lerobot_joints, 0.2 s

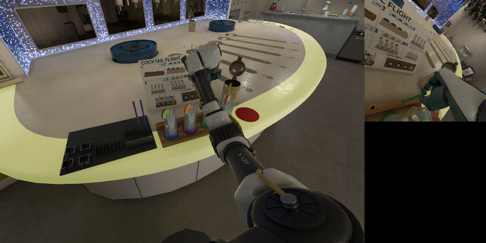R joints 51 32 74 -5 -94 26, 548 -566 216, -4 -14 -99, 65 -76 8, 0, tips 15 36 124, 17 54 126, 6 44 68, -10 41 61, -22 40 55. Torso joints 405. Base. Head -35 41. Camera 66 -54 595, 60 -43 -67, -58 -81 0
{"j1.pos": 51.1, "j2.pos": 32.0, "j3.pos": 74.1, "j4.pos": -4.7, "j5.pos": -94.0, "j6.pos": 26.0, "grip.pos": 0, "thumb_x.pos": 15.3, "thumb_y.pos": 35.6, "thumb_z.pos": 123.9, "index_x.pos": 16.6, "index_y.pos": 54.4, "index_z.pos": 125.7, "middle_x.pos": 6.4, "middle_y.pos": 44.2, "middle_z.pos": 68.3, "ring_x.pos": -9.6, "ring_y.pos": 41.1, "ring_z.pos": 60.5, "little_x.pos": -21.7, "little_y.pos": 39.7, "little_z.pos": 54.9, "t1.pos": 405.3, "forward.pos": 0.0, "left.pos": 0.0, "turn_left.pos": 0.0, "pan.pos": -35.5, "tilt.pos": 41.4}

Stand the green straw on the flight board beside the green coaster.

{"j1.pos": 51.2, "j2.pos": 36.0, "j3.pos": 71.9, "j4.pos": 3.5, "j5.pos": -93.2, "j6.pos": 27.7, "grip.pos": 0, "thumb_x.pos": 16.7, "thumb_y.pos": 40.2, "thumb_z.pos": 123.3, "index_x.pos": 17.2, "index_y.pos": 49.2, "index_z.pos": 124.7, "middle_x.pos": 6.4, "middle_y.pos": 44.2, "middle_z.pos": 68.4, "ring_x.pos": -9.6, "ring_y.pos": 41.2, "ring_z.pos": 60.6, "little_x.pos": -21.5, "little_y.pos": 39.7, "little_z.pos": 55.0, "t1.pos": 405.3, "forward.pos": -0.1, "left.pos": 0.0, "turn_left.pos": 0.0, "pan.pos": -35.4, "tilt.pos": 41.3}
